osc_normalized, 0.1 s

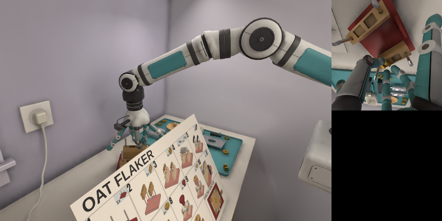R 667 312 873, -6 -8 -99, 76 -65 1, 21, tips 0 -18 147, 111 -36 131, 11 15 147, -11 15 147, -113 -37 129. Base. Camera 166 722 1259, 62 -70 -36, -73 -68 4

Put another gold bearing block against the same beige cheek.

[0.003, 0.001, 0.074, 0.003, -0.017, -0.014, 0.73, 0.000, 0.000, 0.000, 0.004, -0.002, -0.006, 0.000, 0.000, 0.000, 0.000, 0.000, 0.000, 0.000, 0.000, 0.000, 0.000, 0.000, 0.000]
